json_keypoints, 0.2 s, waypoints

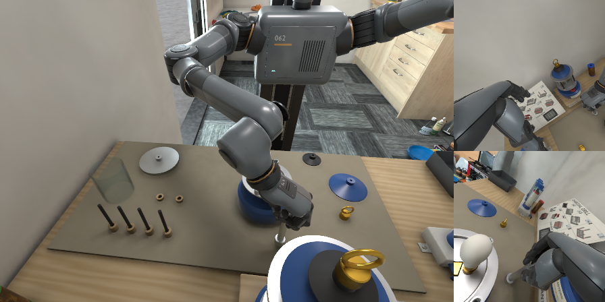R 670 -74 121, 0 -1 -100, 27 96 -1, 7, tips 17 34 123, 25 58 125, 6 57 125, -13 40 60. L 610 120 500, -1 0 -100, -100 0 1, 96, tips 17 13 122, 29 -106 123, 6 -107 125, -18 -107 121. Base. Camera 952 -176 562, -75 -7 -66, -8 100 -2
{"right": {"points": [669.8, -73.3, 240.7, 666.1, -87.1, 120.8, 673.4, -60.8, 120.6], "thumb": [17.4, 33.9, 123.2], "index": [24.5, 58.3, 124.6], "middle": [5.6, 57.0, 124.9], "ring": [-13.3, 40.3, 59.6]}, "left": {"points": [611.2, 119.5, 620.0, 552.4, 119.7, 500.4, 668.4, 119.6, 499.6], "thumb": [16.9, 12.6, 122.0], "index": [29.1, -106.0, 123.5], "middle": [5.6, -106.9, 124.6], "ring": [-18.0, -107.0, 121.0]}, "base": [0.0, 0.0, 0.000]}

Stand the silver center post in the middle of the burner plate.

{"right": {"points": [669.7, -73.2, 274.5, 667.2, -83.4, 154.6, 672.6, -64.2, 154.5], "thumb": [18.0, 44.5, 119.9], "index": [24.5, 53.1, 123.0], "middle": [5.6, 51.6, 122.6], "ring": [-13.2, 41.3, 57.1]}, "left": {"points": [611.1, 119.4, 620.1, 552.3, 119.7, 500.5, 668.3, 119.6, 499.7]}}
